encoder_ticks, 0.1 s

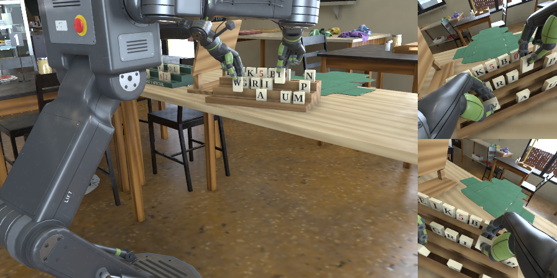R joints 82 44 -89 78 -96 43 -147, 627 -180 906, -5 35 -94, 99 15 0, 7, tips 15 35 124, 23 58 125, 6 57 125, -9 40 62, -21 39 56. L joints 74 17 -87 93 37 -70 98, 549 -48 879, 5 -34 -94, -99 -15 0, 7, tips 15 -35 124, 25 -56 126, 6 -57 126, -9 -40 61, -21 -39 55. Torso joints 391. Base. Camera -612 -893 1127, 72 62 -32, 64 -77 -4
2980,2544,1038,2932,961,2534,371,7,15,35,124,23,58,125,6,57,125,-9,40,62,-21,39,56,2894,2246,1062,3108,2474,1249,3163,7,15,-35,124,25,-56,126,6,-57,126,-9,-40,61,-21,-39,55,391,0,0,2048

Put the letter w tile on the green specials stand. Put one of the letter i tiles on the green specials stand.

3022,2562,1037,2990,933,2573,447,0,16,52,118,22,49,122,6,48,121,-9,40,59,-20,39,54,2938,2261,1074,3132,2526,1236,3138,0,17,-55,118,22,-46,122,5,-46,121,-10,-40,59,-21,-40,53,390,0,0,2048
